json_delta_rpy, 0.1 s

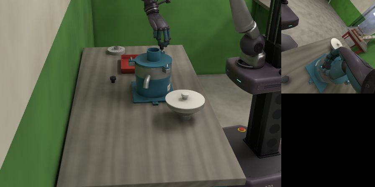R 513 -17 206, 0 0 -100, -29 96 0, 23, tips 15 27 124, 24 65 125, 5 66 125, -10 43 56, -22 42 51. Base. Camera 996 1455 784, -22 -85 -48, -97 25 0

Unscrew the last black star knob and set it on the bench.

{"arm": {"position": {"x": -3.1, "y": -6.7, "z": 3.5}, "rotation": {"roll": 0.0, "pitch": 0.0, "yaw": -2.6}, "grip": 0.09, "thumb": {"thumb_x": -1.2, "thumb_y": 0.2, "thumb_z": -0.1}}}
